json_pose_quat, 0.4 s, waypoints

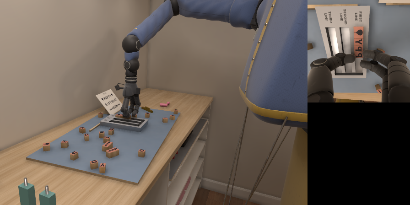R 672 -221 49, 1 1 -100, -14 -99 -1, 14, tips 0 -20 159, 15 19 161, -15 14 159. Base. Camera 328 868 455, 19 -94 -28, -98 -21 5
{"arm": {"position": [0.672, -0.221, 0.049], "rotation": [0.004, -0.997, 0.072, -0.003], "gripper": 0.014, "thumb": [0.000, -0.020, 0.159], "index": [0.015, 0.019, 0.161], "middle": [-0.015, 0.014, 0.159]}, "base": [0.000, 0.000, 0.000]}

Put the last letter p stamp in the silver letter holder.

{"arm": {"gripper": 0.015, "thumb": [0.000, -0.021, 0.159], "index": [0.015, 0.020, 0.161], "middle": [-0.015, 0.015, 0.159]}}
